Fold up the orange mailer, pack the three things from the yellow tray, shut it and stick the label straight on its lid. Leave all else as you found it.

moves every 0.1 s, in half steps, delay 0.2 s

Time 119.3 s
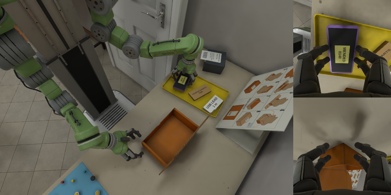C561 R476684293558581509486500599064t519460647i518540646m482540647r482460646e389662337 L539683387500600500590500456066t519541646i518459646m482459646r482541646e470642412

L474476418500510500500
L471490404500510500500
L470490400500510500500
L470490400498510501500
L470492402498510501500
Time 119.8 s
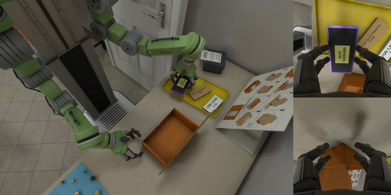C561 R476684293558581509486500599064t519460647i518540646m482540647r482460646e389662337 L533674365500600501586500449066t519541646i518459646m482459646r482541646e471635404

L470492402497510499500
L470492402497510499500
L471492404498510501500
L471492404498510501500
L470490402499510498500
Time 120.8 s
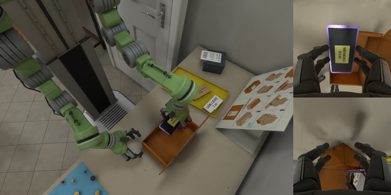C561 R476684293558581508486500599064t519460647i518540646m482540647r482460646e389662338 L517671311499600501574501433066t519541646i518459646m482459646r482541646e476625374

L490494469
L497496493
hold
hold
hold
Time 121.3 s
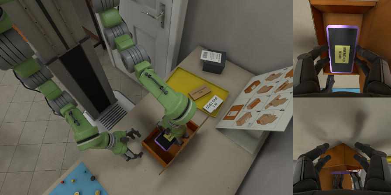C561 R476684293558581509486500599064t519460647i518540646m482540647r482460646e389662338 L515670302500600500572500431066t519541646i518459646m482459646r482541646e477622368

L499498503
L499506503
L499520503
L499536503
L499548503
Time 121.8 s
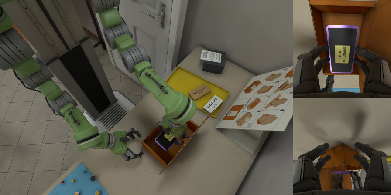C561 R476684293558581509486500599064t519460647i518540646m482540647r482460646e389662338 L515672302500600500572500431066t519541646i518459646m482459646r482541646e476624368

Re501502497 L501554502e499512503
L499558503
L499552503
L499542503
L499528503
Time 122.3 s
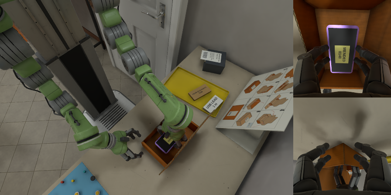C561 R476684293558581509486500599064t519460647i518540646m482540647r482460646e389663338 L515687302500600500573500431066t519541646i518459646m482459646r482541646e476629369

L499518503
L499508503
hold
hold
hold
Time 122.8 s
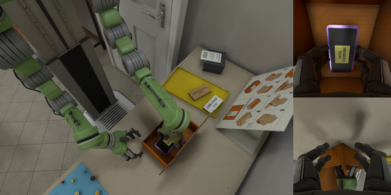C561 R476684293558581509486500599064t519460647i518540646m482540647r482460646e389662338 L515691302500600500572500431066t519541646i518459646m482459646r482541646e476631369

L499506503t500492499i500512499m500512499r500487499
Lt500501500i500501500m500501500r500500501
Li500499500m500499500r500501500
Lt500501500i500498500m500498500r500502500
Lt500502500i500498500m500498500r500502500
Lt500503500i500497500m500497500r500502500
Lt500505500i500495500m500495500r500505500
Lt500503500i500494501m500494501r500506500
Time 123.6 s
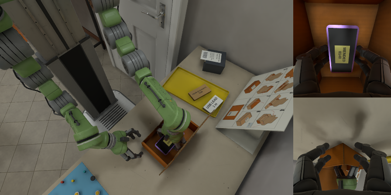C561 R476684293558581509486500599064t519460647i518540646m482540647r482460646e389662337 L515692302500600499572500431072t519544646i518456646m482456646r482543646e476631369

Li500494501m500494501r500507500
Li500494501
L498506505m500495500r500501500
Lr500498500
L498496505
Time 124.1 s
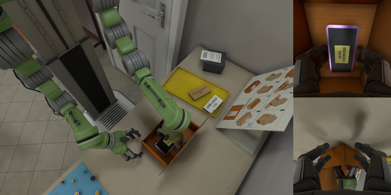C561 R476684293558581509486500599064t519460647i518540646m482540647r482460646e389662337 L515691302500600500572500431078t519546647i518453647m482452647r482550647e476631369

L498482505t500502500
L499452503t500501500i500499500m500502500
L499424503i500502500m500503500
L499414503i500503500
L499426503m500502500
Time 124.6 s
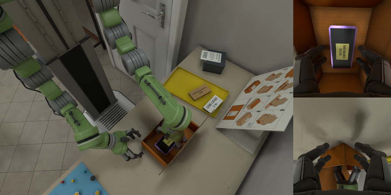C561 R476684293558581509486500599064t519460647i518540646m482540647r482460646e389663337 L515682302500600499573499431082t519548647i518450647m482451647r482548647e476627369

L499448503
hold
L498494501
hold
hold
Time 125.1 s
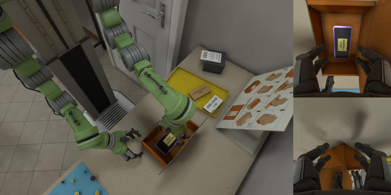C561 R476684293558581509486500599064t519460647i518540646m482540647r482460646e389662337 L515671303500600500573500431080t519548647i518452647m482452647r482548647e476621368

hold
hold
L500498504
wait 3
L515500522500504500500t500496500i500504500m500505500r500495500
L531502546500506500500
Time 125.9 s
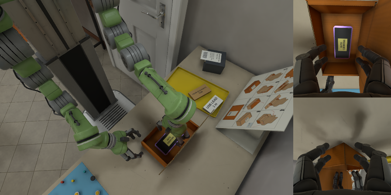C561 R476684293558581509486500599064t519460647i518540646m482540647r482460646e389662338 L515671303500600500573500431080t519548647i518452647m482452647r482548647e476621368

L545504566500508500500i500504500r500496500
L555504580500510500500t500501500i500501500m500501500r500499500
L557506585500510500500t500495499i500510499m500510499r500490499
L557506585500510500500t500499500i500501500m500501500r500499500
L559504584502510499500t500494500i500507500m500507500r500493500
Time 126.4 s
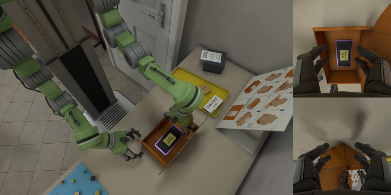C561 R476684293558581509486500599064t519460647i518540646m482540647r482460646e389662337 L528672320500600499567500426071t519544646i518457647m482458646r482542646e480626379

L558504583502510499500t500501500i500497500m500496500r500504500
L559506584502512499500t500501500i500497500r500504500
L556506583500512500500
L556504583500510500500
L557504585502510499500
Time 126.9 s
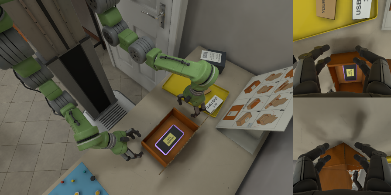C561 R476684293558581509486500599064t519460647i518540646m482540647r482460646e389662337 L542674340500600500559500420068t519542646i518458647m482459646r482541646e485629390

L558504583501510497500
L557504579499510498500
L547502570500508500500
L534502553502506499500
L518500529
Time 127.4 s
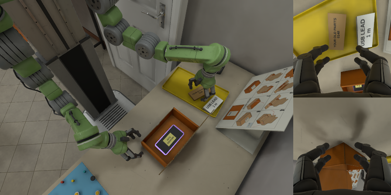C561 R476684293558581509486500599064t519460647i518540646m482540647r482460646e389662337 L558675362499600499552500414069t519542646i518457647m482458646r482543646e492631398

hold
hold
hold
hold
hold
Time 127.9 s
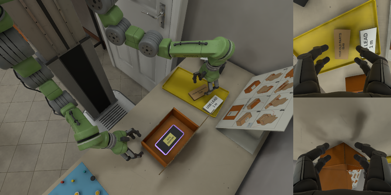C561 R476684293558581509486500599064t519460647i518540646m482540647r482460646e389662337 L562676368500600500550500413069t519542646i518457647m482458646r482543646e493631399

L497498499
hold
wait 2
L499518503t500498500i500503500m500503500r500497500
L500538504t500493500i500510499m500510500r500490500
L500556504t500497500i500503500m500503500r500496500
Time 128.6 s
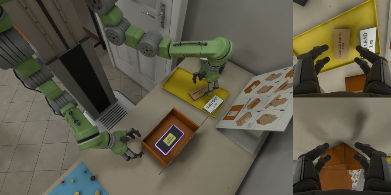C561 R476684293558581509486500599064t519460647i518540646m482540647r482460646e389662337 L562677368500600500550500413069t519542646i518457647m482458646r482543646e493632399

L500562504t500501500i500499500m500499500r500501500e495538504
Re500498500 L497550503t500503500r500504500e497536503
L496530501e500522500
L498510501i500499500e502506499
hold
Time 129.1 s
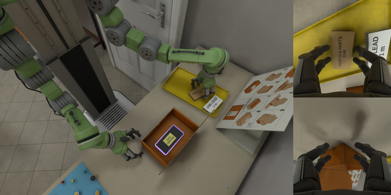C561 R476684293558581509486500599064t519460647i518540646m482540647r482460646e389662337 L562690368500600500550500413065t519541646i518460647m482460646r482540646e492640400

hold
hold
Lt500494500i500506500m500505500r500494500
Lt500489500i500510500r500490500
Lt500495500i500510500r500495500
Lt500495500i500505500m500505500r500495500
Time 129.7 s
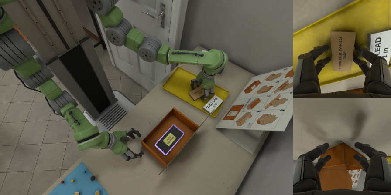C561 R476684293558581509486500599064t519460647i518540646m482540647r482460646e389662337 L562691369500600500550500413054t519534647i518464647m482463646r482535646e492640400

Lt500501500i500499500m500505500r500500501
Li500499500
Lt500496499i500506499m500504500r500494499
Lt500491499i500513498m500510499r500488498
Lt500488498i500518497m500515497r500483496
Li500516497
Lm500515497
hold
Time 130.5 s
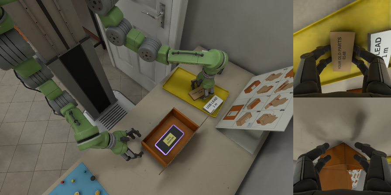C561 R476684293558581509486500599064t519460647i518540646m482540647r482460646e389662337 L562691368500600500550500413050t519533647i518466647m482466646r482533646e492640400

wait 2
L498492501
L498478501
L499452498
L499428496
L501422480
L509438451500496500500
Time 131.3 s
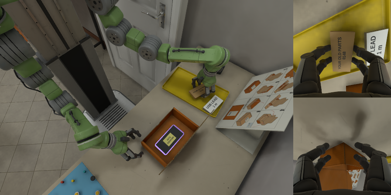C561 R476684293558581509486500599064t519460647i518540646m482540647r482460646e389662337 L562682368500600500550500413050t519533647i518466647m482466646r482533646e493636399

L515454423500494500500
L519466407500492500500
L506476412500490500500
L483480434500490500500
L450486459497492499500
